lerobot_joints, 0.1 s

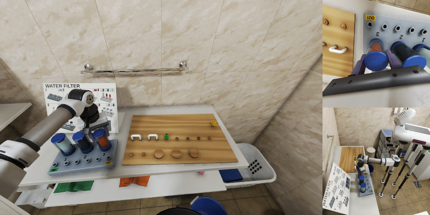R joints -110 97 87 101 83 92 -40, 505 436 940, 0 0 -100, -75 67 0, 55. Torso joints 624. Base. Head 20 39. Camera 251 30 1426, 73 27 -63, 34 -94 0
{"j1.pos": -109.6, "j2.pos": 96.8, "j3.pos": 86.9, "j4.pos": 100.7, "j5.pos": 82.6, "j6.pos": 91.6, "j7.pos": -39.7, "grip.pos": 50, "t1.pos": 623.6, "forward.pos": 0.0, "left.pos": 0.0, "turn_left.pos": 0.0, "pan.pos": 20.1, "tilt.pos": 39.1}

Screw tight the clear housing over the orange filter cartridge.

{"j1.pos": -109.8, "j2.pos": 95.7, "j3.pos": 86.1, "j4.pos": 100.9, "j5.pos": 83.4, "j6.pos": 92.2, "j7.pos": -11.1, "grip.pos": 41, "t1.pos": 623.6, "forward.pos": -0.2, "left.pos": 0.1, "turn_left.pos": 0.0, "pan.pos": 20.1, "tilt.pos": 39.1}
